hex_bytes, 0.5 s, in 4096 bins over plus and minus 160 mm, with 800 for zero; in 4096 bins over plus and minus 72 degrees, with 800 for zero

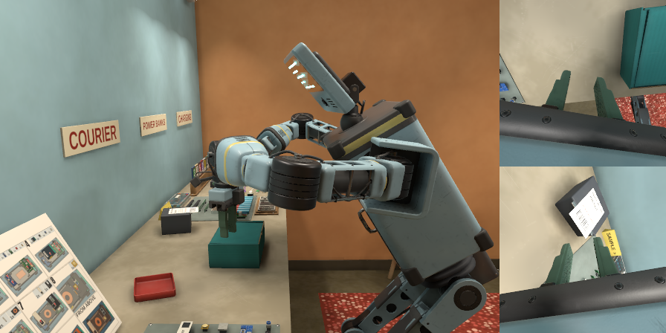R -132 329 1548, -77 64 4, -62 -76 22, 32. L -70 342 1049, 0 100 1, 42 0 91, 36. Base. Camera 494, -1 16 99, 100 4 0

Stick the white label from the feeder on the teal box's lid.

75B8FA9086F08ED674B55800800800800800800AC8800800800
